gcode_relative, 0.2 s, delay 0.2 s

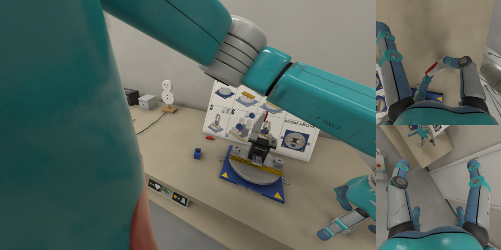R 329 -370 431, 57 50 -66, 73 -67 13, 126, tips 0 -73 123, 72 0 123, 0 72 123, -72 0 123. L 498 -8 61, 34 -9 -94, -26 -97 1, 27, tips 0 21 123, 95 0 110, 0 -20 123, -96 0 109. Base. Head 60 33. Camera 121 77 370, 42 72 -54, 86 -51 0

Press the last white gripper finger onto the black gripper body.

T2 G91 G1 X0.0 Y0.0 Z0.0 A0.0 B0.0 C0.0 S13.1
T2 M100 (thumb) 0.0 -2.5 0.0
T2 M100 (middle) 0.0 3.2 0.1
